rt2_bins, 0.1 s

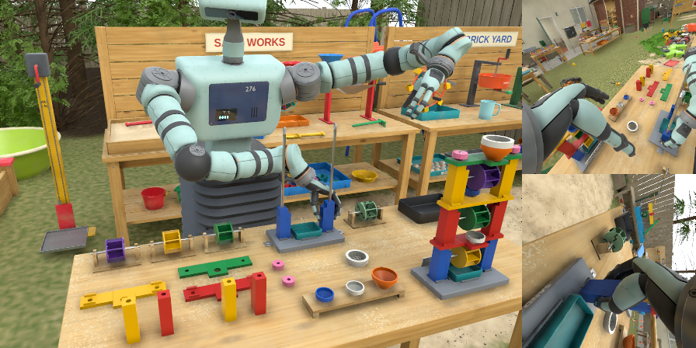R 382 176 59, 45 -5 -89, 10 99 0, 29, tips 13 19 104, 18 60 105, 3 60 105. L 476 334 381, -27 -42 -87, -84 54 0, 81, tips 13 10 103, 18 -89 104, 3 -90 105. Base. Camera 1275 -373 594, -87 34 -37, 36 93 1

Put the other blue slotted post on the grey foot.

0 128 128 128 128 128 128 163 129 127 128 128 130 128 128 130 128 128 128 128 128 128 128 0 128 128 128 128 128 128 128 128 128 128 128 128
